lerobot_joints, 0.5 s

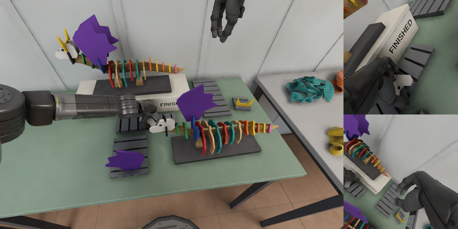R joints 125 50 -94 101 88 -77 43, 501 -203 1222, 6 1 -100, 98 18 6, 13, tips 15 33 124, 23 61 126, 6 61 126, -10 41 66, -22 39 60. L joints 89 18 -120 81 56 -33 59, 556 23 816, -1 1 -100, -87 50 1, 29, tips 16 -17 107, 16 -78 108, 6 -43 74, -10 -40 66, -22 -39 59. Torso joints 312. Base. Head -8 47. Camera 85 -12 1400, 65 -9 -75, -14 -99 0
{"right_j1.pos": 125.5, "right_j2.pos": 49.8, "right_j3.pos": -94.3, "right_j4.pos": 101.4, "right_j5.pos": 88.4, "right_j6.pos": -77.0, "right_j7.pos": 43.5, "right_grip.pos": 13, "right_thumb_x.pos": 14.8, "right_thumb_y.pos": 33.4, "right_thumb_z.pos": 124.4, "right_index_x.pos": 23.3, "right_index_y.pos": 60.9, "right_index_z.pos": 126.0, "right_middle_x.pos": 6.2, "right_middle_y.pos": 61.1, "right_middle_z.pos": 125.6, "right_ring_x.pos": -9.7, "right_ring_y.pos": 40.7, "right_ring_z.pos": 65.8, "right_little_x.pos": -21.5, "right_little_y.pos": 38.9, "right_little_z.pos": 59.6, "left_j1.pos": 88.8, "left_j2.pos": 18.2, "left_j3.pos": -119.7, "left_j4.pos": 80.5, "left_j5.pos": 56.1, "left_j6.pos": -32.6, "left_j7.pos": 58.6, "left_grip.pos": 30, "left_thumb_x.pos": 15.7, "left_thumb_y.pos": -16.5, "left_thumb_z.pos": 106.7, "left_index_x.pos": 15.9, "left_index_y.pos": -77.6, "left_index_z.pos": 107.6, "left_middle_x.pos": 6.3, "left_middle_y.pos": -43.3, "left_middle_z.pos": 73.8, "left_ring_x.pos": -9.8, "left_ring_y.pos": -39.7, "left_ring_z.pos": 66.1, "left_little_x.pos": -21.6, "left_little_y.pos": -39.1, "left_little_z.pos": 59.3, "t1.pos": 311.8, "forward.pos": 0.0, "left.pos": 0.0, "turn_left.pos": 0.0, "pan.pos": -7.9, "tilt.pos": 47.3}

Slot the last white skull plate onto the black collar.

{"right_j1.pos": 125.5, "right_j2.pos": 49.8, "right_j3.pos": -94.3, "right_j4.pos": 101.3, "right_j5.pos": 88.4, "right_j6.pos": -77.0, "right_j7.pos": 43.4, "right_grip.pos": 13, "right_thumb_x.pos": 14.0, "right_thumb_y.pos": 32.7, "right_thumb_z.pos": 124.6, "right_index_x.pos": 23.3, "right_index_y.pos": 60.8, "right_index_z.pos": 126.0, "right_middle_x.pos": 6.2, "right_middle_y.pos": 61.1, "right_middle_z.pos": 125.6, "right_ring_x.pos": -9.8, "right_ring_y.pos": 40.7, "right_ring_z.pos": 65.9, "right_little_x.pos": -21.3, "right_little_y.pos": 38.9, "right_little_z.pos": 59.7, "left_j1.pos": 88.2, "left_j2.pos": 18.2, "left_j3.pos": -119.7, "left_j4.pos": 80.2, "left_j5.pos": 55.6, "left_j6.pos": -32.5, "left_j7.pos": 58.7, "left_grip.pos": 23, "left_thumb_x.pos": 16.8, "left_thumb_y.pos": -21.5, "left_thumb_z.pos": 106.7, "left_index_x.pos": 16.9, "left_index_y.pos": -72.6, "left_index_z.pos": 107.5, "left_middle_x.pos": 6.3, "left_middle_y.pos": -43.3, "left_middle_z.pos": 73.9, "left_ring_x.pos": -9.9, "left_ring_y.pos": -39.7, "left_ring_z.pos": 65.7, "left_little_x.pos": -21.4, "left_little_y.pos": -39.1, "left_little_z.pos": 59.4, "t1.pos": 311.8, "forward.pos": 0.0, "left.pos": 0.0, "turn_left.pos": 0.0, "pan.pos": -8.0, "tilt.pos": 47.4}
